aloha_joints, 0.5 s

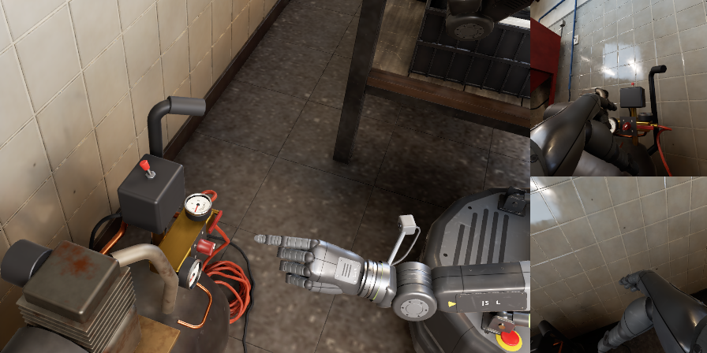R joints 59 19 -25 144 11 -97 90, 555 -83 771, 48 67 -56, 85 -51 12, 96, tips 15 -12 123, 21 106 124, 4 106 125, -13 107 122, -28 104 102. L joints 1 -1 14 98 -2 27 41, 504 306 451, 91 -16 -39, -41 -52 -75, 70, tips 15 11 123, 15 -103 125, 6 -44 74, -10 -40 66, -21 -39 60. Torso joints 26. Camera 356 873 1211, 22 -66 -72, -93 -36 5
[0.017, -0.009, 0.236, 1.707, -0.036, 0.465, 0.709, 0.73, 0.015, 0.011, 0.123, 0.015, -0.103, 0.125, 0.006, -0.044, 0.074, -0.010, -0.040, 0.066, -0.021, -0.039, 0.060, 1.032, 0.337, -0.436, 2.512, 0.197, -1.685, 1.567, 1.00, 0.015, -0.012, 0.123, 0.021, 0.106, 0.124, 0.004, 0.106, 0.125, -0.013, 0.107, 0.122, -0.028, 0.104, 0.102, 0.026]

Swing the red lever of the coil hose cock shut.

[0.280, -0.005, 0.201, 1.337, -0.050, 0.578, 0.662, 0.51, 0.015, -0.001, 0.125, 0.015, -0.088, 0.125, 0.006, -0.044, 0.074, -0.010, -0.040, 0.066, -0.021, -0.039, 0.060, 1.032, 0.337, -0.436, 2.513, 0.197, -1.686, 1.567, 1.00, 0.015, -0.012, 0.123, 0.021, 0.106, 0.124, 0.004, 0.106, 0.125, -0.013, 0.107, 0.122, -0.028, 0.104, 0.102, 0.026]
